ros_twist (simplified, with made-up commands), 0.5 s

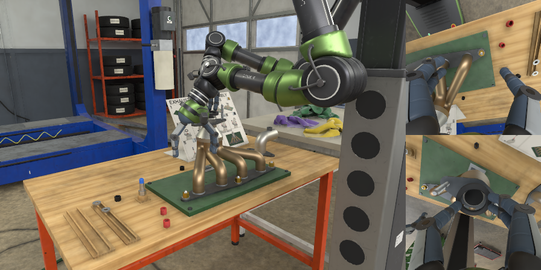R 441 118 270, 0 -1 -100, 50 -87 1, 48, tips 0 -31 145, 12 34 147, -12 35 147. L 291 300 181, 0 -1 -100, 34 94 -1, 100, tips 0 59 146, 12 -58 146, -12 -58 147. Base. Camera -403 813 453, 76 -60 -25, -62 -78 -1

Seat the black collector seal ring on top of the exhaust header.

right_twist: {linear: {x: 0.000, y: 0.000, z: -0.034}, angular: {x: 0.00, y: 0.00, z: 0.00}}
right_gripper: {position: 0.033}
right_thumb: {thumb_x: 0.000, thumb_y: 0.000, thumb_z: 0.000}
right_index: {index_x: 0.000, index_y: 0.000, index_z: 0.000}
right_middle: {middle_x: 0.000, middle_y: 0.000, middle_z: 0.000}
left_twist: {linear: {x: 0.000, y: 0.000, z: 0.000}, angular: {x: 0.00, y: 0.00, z: 0.00}}
left_gripper: {position: 0.100}
left_thumb: {thumb_x: 0.000, thumb_y: 0.000, thumb_z: 0.000}
left_index: {index_x: 0.000, index_y: 0.000, index_z: 0.000}
left_middle: {middle_x: 0.000, middle_y: 0.000, middle_z: 0.000}
cmd_vel: {linear: {x: 0.000, y: 0.000}, angular: {z: 0.000}}
